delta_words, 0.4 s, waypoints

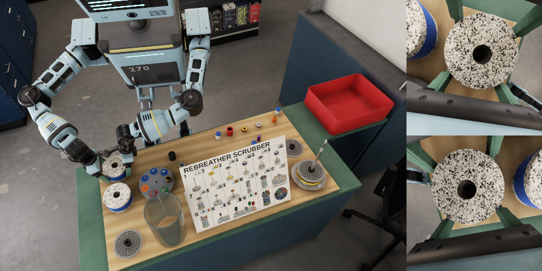R -500 1044 639, 22 97 8, 34 0 -94, 88. L -409 1045 671, -22 97 -8, -34 0 94, 88. Base. Camera 1084, -4 78 62, 100 5 0

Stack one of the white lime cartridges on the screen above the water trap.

R right 21 up 143 near 17 tipright 1 close 4 L right 11 up 144 near 19 tipaway 0 close 4 B500500500
